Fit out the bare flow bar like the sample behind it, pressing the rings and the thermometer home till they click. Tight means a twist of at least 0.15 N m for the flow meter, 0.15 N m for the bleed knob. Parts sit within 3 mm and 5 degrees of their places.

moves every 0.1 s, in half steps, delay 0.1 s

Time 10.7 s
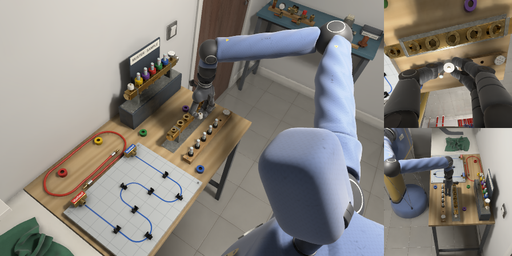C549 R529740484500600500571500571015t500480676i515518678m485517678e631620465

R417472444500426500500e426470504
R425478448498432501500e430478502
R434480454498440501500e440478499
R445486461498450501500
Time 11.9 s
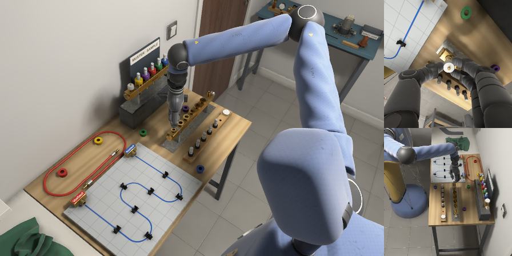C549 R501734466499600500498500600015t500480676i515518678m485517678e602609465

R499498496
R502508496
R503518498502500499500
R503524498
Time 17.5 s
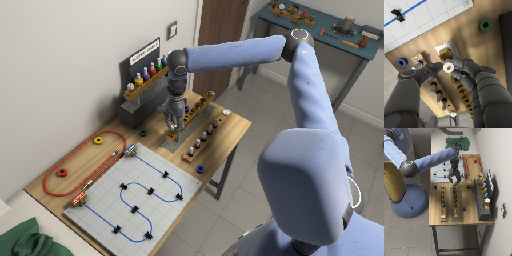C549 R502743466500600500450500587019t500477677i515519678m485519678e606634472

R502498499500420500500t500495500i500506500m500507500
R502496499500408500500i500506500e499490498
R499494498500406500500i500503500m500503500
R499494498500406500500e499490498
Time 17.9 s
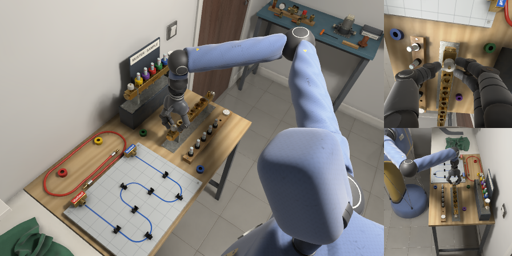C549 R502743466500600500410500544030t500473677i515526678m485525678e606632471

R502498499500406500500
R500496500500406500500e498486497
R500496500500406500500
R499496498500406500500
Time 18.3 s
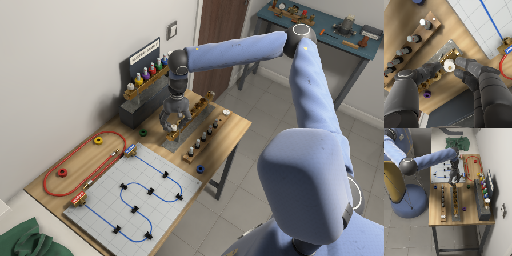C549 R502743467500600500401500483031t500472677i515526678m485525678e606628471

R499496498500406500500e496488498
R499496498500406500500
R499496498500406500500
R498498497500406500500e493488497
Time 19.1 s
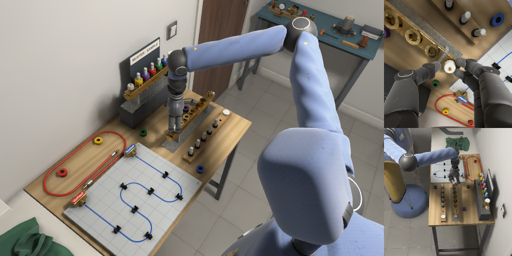C549 R501743467500600500512500401031t500472677i515526678m485525678e603622469

R498496497500404500500e495484496
R498496497500402500500
R498496494500402500500e492484496
R499498496500402500500
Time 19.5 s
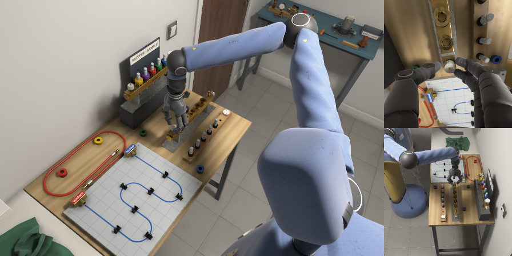C549 R501743467500600500576500434031t500472677i515526678m485525678e601618468

R499496496500402500500e494482495
R499496496500402500500
R501496494500402500500e495480494
R499496496498402501500
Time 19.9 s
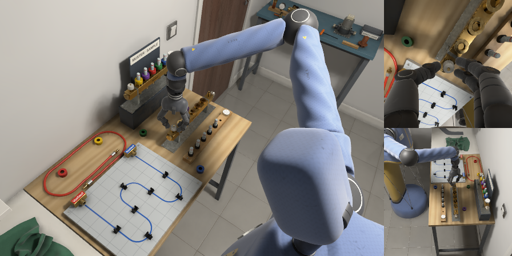C549 R501743467500600500600500494031t500472677i515526678m485525678e600613467

R501496494498402501500
R501498494500402500500e491484494
R502498496500402500500
R499496496500400500500e493480493
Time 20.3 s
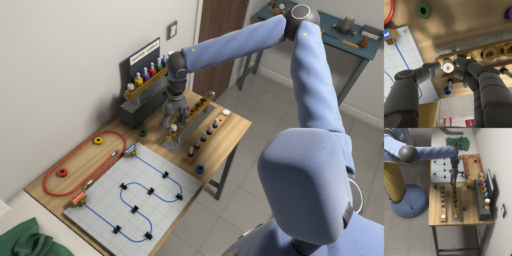C549 R501743466500600500572500570031t500472677i515526678m485525678e598609465

R502496496500400500500
R502496496500402500500e491478491
R502498496500424500500
R502496496500464500500
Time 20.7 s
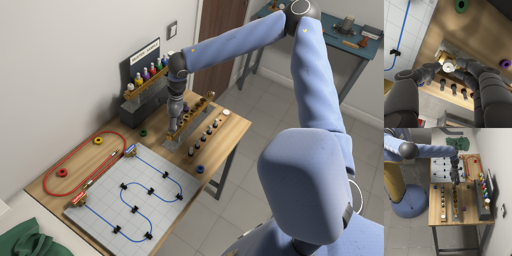C549 R501743466500600500507500600031t500472677i515526678m485525678e596603463

R500496497
hold
hold
hold
hold
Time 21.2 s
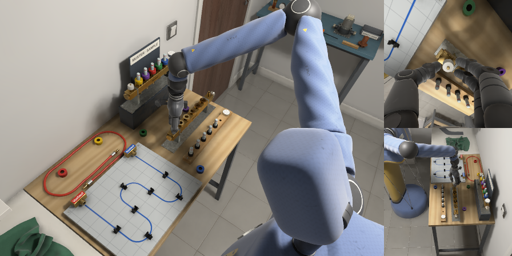C549 R501743466500600500498500600031t500472677i515526678m485525678e596602463

hold
R502496496
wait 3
Rt500506500i500495500m500495500e501512504
R498498497500502500500e506520508
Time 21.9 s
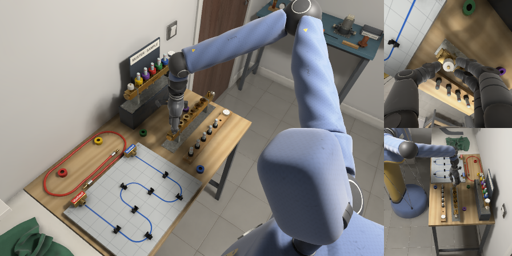C549 R501742466500600500498500600031t500472677i515526678m485525678e596602463

R498498497500504500500t500506500i500495500m500495500e506518508
R500496497500506500500t500501500i500495500m500495500
R500496497500508500500i500495500m500495500
R499498496500514500500i500498500m500495500
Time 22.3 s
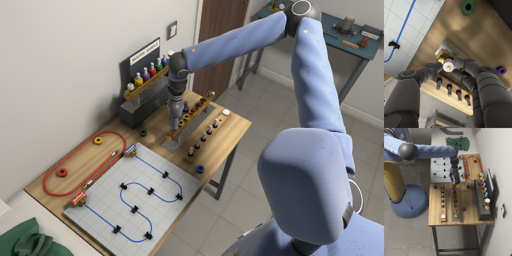C549 R501742466500600500501500600021t500477677i515521678m485520678e597604464

R499498496500536500500i500500499m500495500
R498498497502558499500t500505498i500496498m500497499
R498498497502576499500t500513496i500490497m500492497
R496498495500588500500t500519492i500485495m500487494e506522508
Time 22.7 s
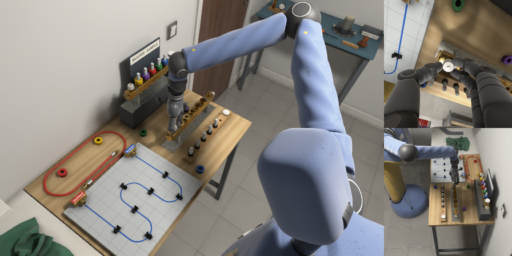C549 R501743466500600500527500596019t500477677i515519678m485517679e598607464

R496498498501594502500t500520492i500484495m500485494
R496496498501596502500i500484494m500485494
R496496498500596500500e503524508
R494496499500594500500
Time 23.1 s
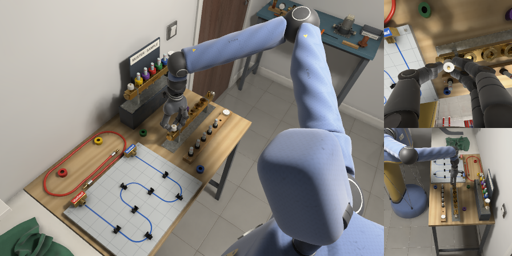C549 R501743466500600500577500564016t500479676i515518678m485516678e600611466

R494496499502594499500
R496496501500596500500e503524508
R497496502501596502500
R497496502501594502500
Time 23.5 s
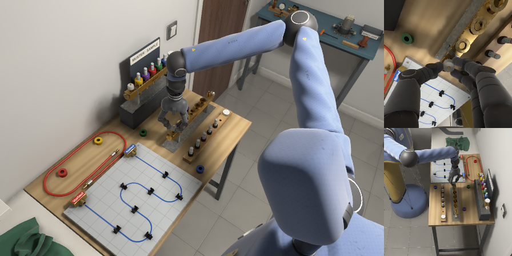C549 R501743466500600500599500489016t500479676i515518678m485516678e600615467

R497496502500594500500e505522506
R497496502502596499500
R497496502503596500500
R500496503501594502500e508520504
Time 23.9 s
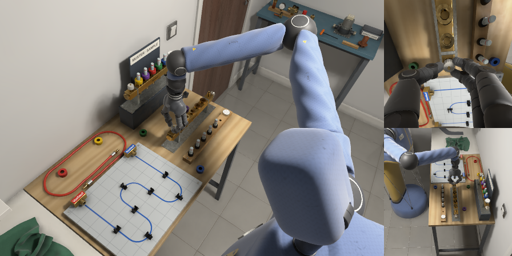C549 R500743466500600499574499433016t500479676i515519678m485517678e601620469

R500496503501594502500
R500496503502596499500
R501496502502596499500e504520505
R501496502503594500500
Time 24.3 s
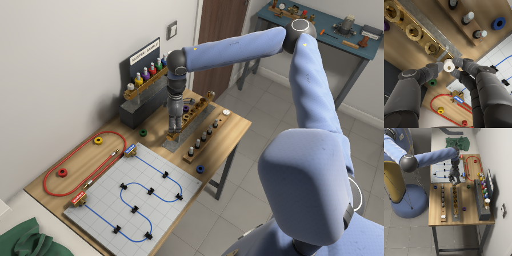C549 R501743467500600499502499400015t500480676i515519678m485517678e603624470

R501498502503594500500e508518504
R503496500503596500500
R502496499502596499500e505518504
R502498499500596500500
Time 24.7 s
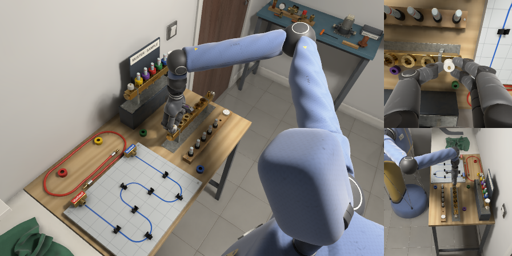C549 R501743467500600500436500423015t500480676i515519678m485517678e604627471

R502498499500596500500e507514503
R502496499502596499500
R500496497502594499500
R500498497502594499500e502518503
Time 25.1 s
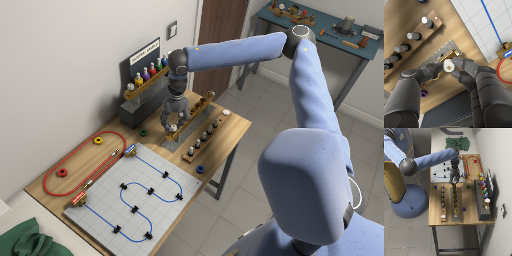C549 R502743467500600499401500485015t500480676i515519678m485516678e605630471

R502498496502594499500
R501496494502596499500e501510502
R499498496502596499500
R499498496502596499500
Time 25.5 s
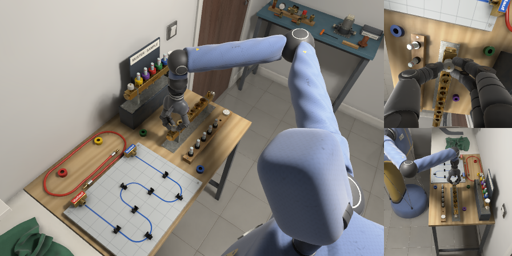C549 R502743466500600500416500554015t500479676i515519678m485516678e606633472

R499498496500582500500e504512502
R499498496500548500500
hold
Rt500517493m500485494
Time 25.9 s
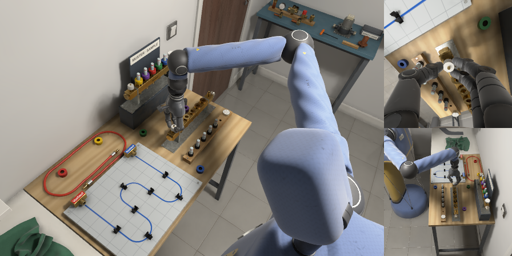C549 R502743466500600500458500591015t500479676i515518678m485516678e606635472

Rt500512495i500488496m500489495
Rt500508497i500492498m500493497
R499496496500498500500t500502499i500498499m500498499e500498500
R499496496500494500500t500499500i500501500m500501500e499488498
R499498496500484500500t500498500i500502500m500502500e496488498
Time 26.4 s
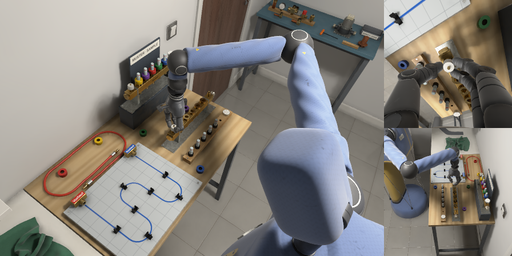C549 R502743466500600500458500591017t500478677i515519678m485516678e606634472

R499498496500468500500t500497500i500503500m500503500
R500496497500440500500t500495500i500505500m500507500
R500496497500416500500t500497500i500505500m500508500
R502496499500408500500i500503500m500507500e499490498
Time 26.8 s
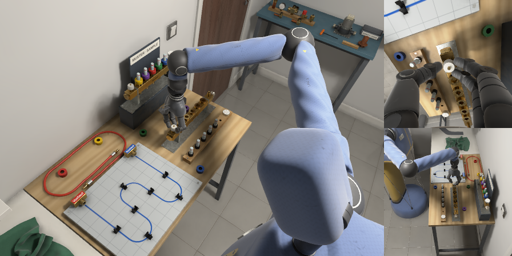C549 R502743466500600500436500576024t500475677i515523678m485520678e606632471

R502496499500406500500m500503500
R502496499500406500500e498486497
R500498500500406500500m500499500
R500496500500406500500
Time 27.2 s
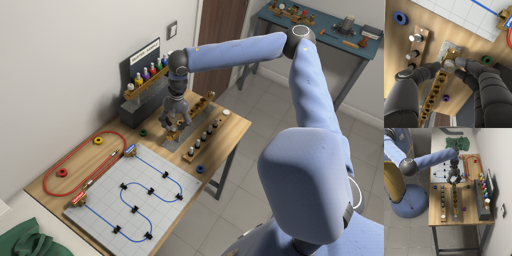C549 R502743466500600500401500516030t500473677i515526678m485527678e605629471

R499498498500406500500e496490498
R499498498500406500500
R499496498500406500500e493488497
R499496498500406500500
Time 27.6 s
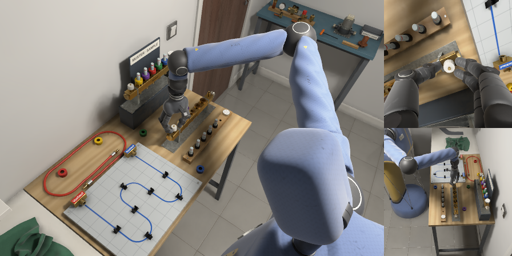C549 R502743467500600500415500448030t500473677i515526678m485526678e605626470

R499496498500406500500e495484496
R499498498500406500500
R496496498500404500500
R498496497500406500500e495484496
